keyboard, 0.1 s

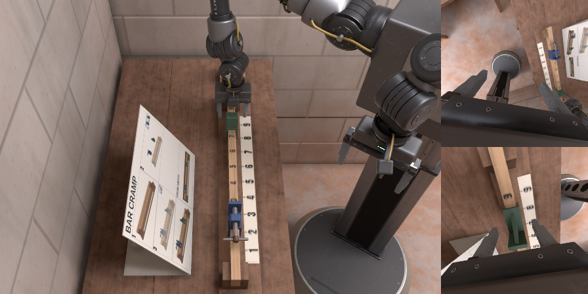R 45 1105 963, 0 100 1, 100 0 0, 70. L 303 740 492, 0 100 0, -83 0 55, 110. Base. Camera 1251, 0 80 60, 100 -1 0

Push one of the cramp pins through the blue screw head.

R> r11
